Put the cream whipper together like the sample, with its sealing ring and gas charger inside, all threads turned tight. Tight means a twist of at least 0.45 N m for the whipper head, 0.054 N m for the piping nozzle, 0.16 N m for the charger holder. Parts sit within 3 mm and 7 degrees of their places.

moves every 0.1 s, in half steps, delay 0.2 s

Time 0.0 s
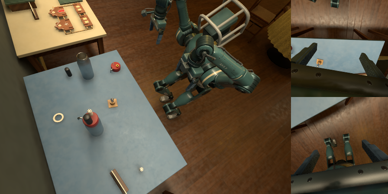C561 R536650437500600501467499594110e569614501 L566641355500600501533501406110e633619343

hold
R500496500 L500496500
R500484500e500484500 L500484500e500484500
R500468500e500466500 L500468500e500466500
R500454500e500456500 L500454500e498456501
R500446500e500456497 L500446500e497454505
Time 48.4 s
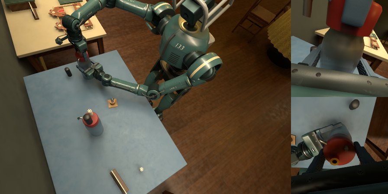C561 R429677407500600500427500569071e465624474 L424697411421509561561500579079e540688361

R500500500500524500500
R500500500500550500500
R500500500500580500500
R500500500500604500500
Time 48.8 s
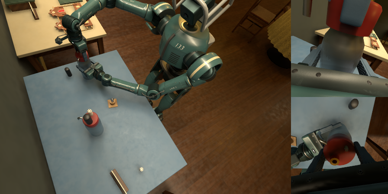C561 R429677407500600500433500574071e465624474 L424697411421509561561500579079e540688361

R500500500500614500500e503488500
R500500500500614500500
R500500500500614500500
R500500500500616500500
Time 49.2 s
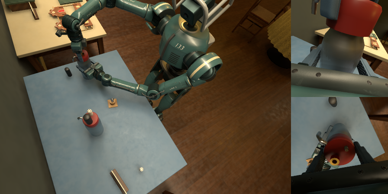C561 R429677407500600500487500599071e465622474 L424697411421509561561500579079e540688361

R500500500500616500500
R499500498500616500500
R499500498500616500500e502488496
R500500500500616500500
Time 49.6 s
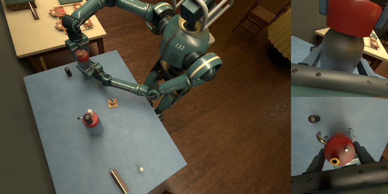C561 R429677407500600500575500566071e465621474 L424697411421509561561500579079e540688361

R500500500500614500500
R499500498500614500500
R499500498500616500500e503486495
R499500498500616500500
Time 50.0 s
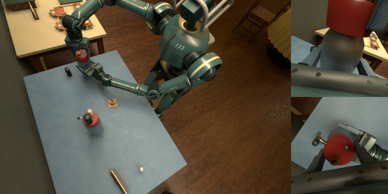C561 R429677407500600500600500497071e466620473 L424697411421509561561500579079e540688361

R499500498500612500500
R499500498500606500500
R499500498500594500500
R499500498500584500500
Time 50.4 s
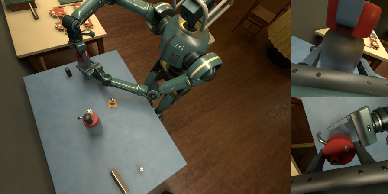C561 R429677407500600500554500416071e466617473 L424697411421509561561500579079e540688361

R499500498500576500500
R500500500500570500500
R500500500500562500500e503488497
R497500500500552500500
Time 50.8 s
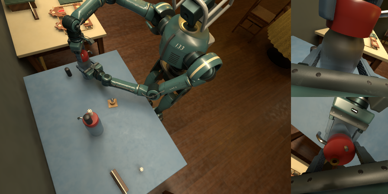C561 R429677407500600500492500400071e466616472 L424697411421509561561500579079e540688361

R496498498498536501500
R499500498
L494500500
R500500497500508500500
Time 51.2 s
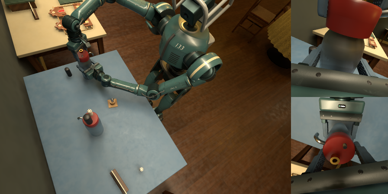C561 R429677407500600501462501408072e467615472 L424697411423509563564499577079e540688361

hold
hold
R500500497499508498516 L494500500498492501532
hold
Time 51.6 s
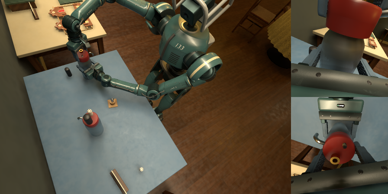C561 R429677407500600501459501409072e467615472 L424697411423509563563499577079e540688361

hold
hold
hold
hold
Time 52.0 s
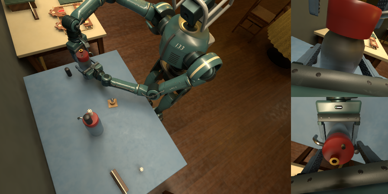C561 R429677407500600500457500410088e467615472 L424697411422508561562500579097e540688361

L502500499
R501494502 L509500492
R501488502 L517498483
R500476500 L534496469
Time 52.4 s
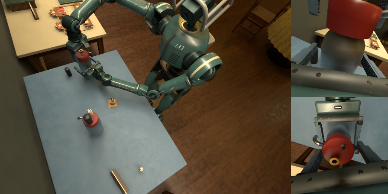C561 R429677407500600500456500410088e467615472 L424697411421508561561500579110e541688361

R499464498 L553494457e546528427
R500452500 L573494443
R500440500 L585490433
R500430500 L592490429
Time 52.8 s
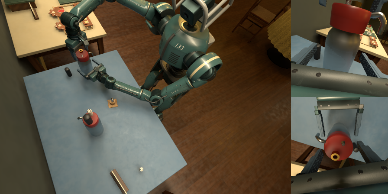C561 R429672407500600500456500410088e467613472 L431696405421509560561500580110e547693351

R502424499 L592488429e587514421
R500428500 L591488428e587506426
R500438500 L587486429
R500450500 L576488438
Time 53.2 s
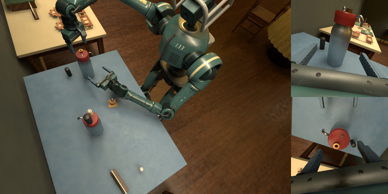C561 R429657407500600500456500410088e469607471 L451694390421509561561500579110e565698332

R500460500 L562490453498500501500
R498472501 L541492468
R499484498 L524492479
hold
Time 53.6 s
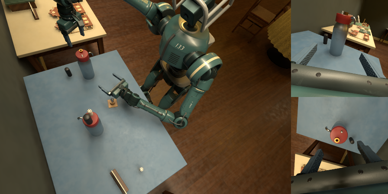C561 R429647407500600500456500410088e471603468 L467692378421509561561500579110e582697321

hold
L499500498
hold
B500501501
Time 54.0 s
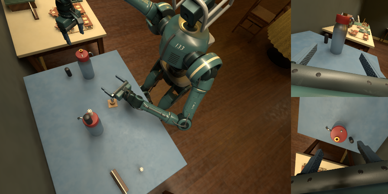C561 R429643407500600500456500410088e471603468 L471690374421509561561500579110e585697319

B504505510
R500500500 B509513525
B515521541
L500502494 B518527550
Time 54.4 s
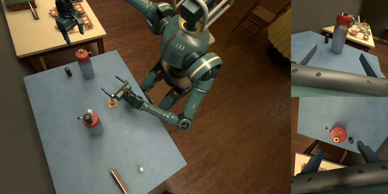C561 R429643405500600500457500410088e471603466 L472690373420509560560501580110e587697318

B519528551
B516524544
B511516531
R500500506498500501500 B505507514
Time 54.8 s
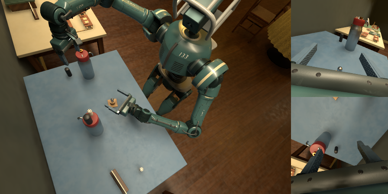C561 R432644370500600500470501405088e465603437 L479691344413508548548500588110e600697307

hold
B500500500
B501501503
B502502505
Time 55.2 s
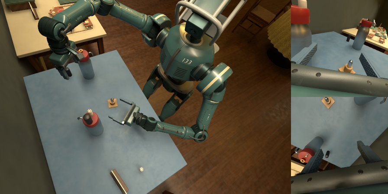C561 R435644357500600500476500403088e464603425 L484691333410508543543500590110e607697303

B502503506
B503504508
B503505509
B504506510
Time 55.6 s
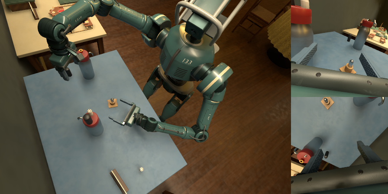C561 R436644354500600500477500403088e464603423 L484691331410509542542500591110e608697302

B504506511
B505506512
B505507513
B505508514
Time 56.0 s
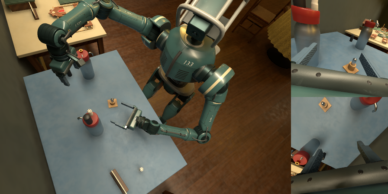C561 R438644348500600500480500402088e464603417 L487690327409508540540500592110e611697300

B506508515
R500498500 B506508515
B506508516
B506508516
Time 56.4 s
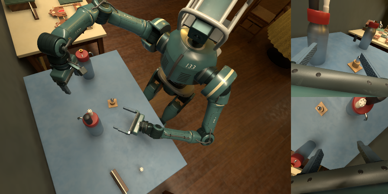C561 R441644337500600500484500401088e464603408 L491690318407508535535500594110e616697298

B506508517
B506509517
B506509517
B506509516
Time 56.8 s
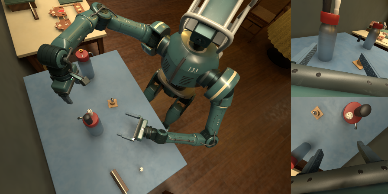C561 R445643326500600500489500401088e464603397 L496691309405508531531500595110e622697295

B506508516
B506508516
B506508515
B506508514
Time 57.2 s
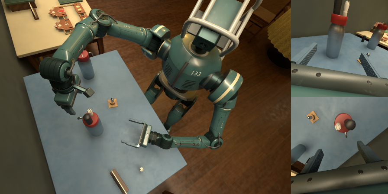C561 R450643314500600500494500400088e465603387 L501691300404508526526500597110e628697293

B505507514
B505507513
B505506512
B504506511
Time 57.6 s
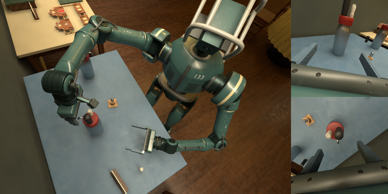C561 R454643304500600500499500400088e467603377 L507691293403508521521500598110e633697291

B503505510
B503505509
B503504508
B503503506
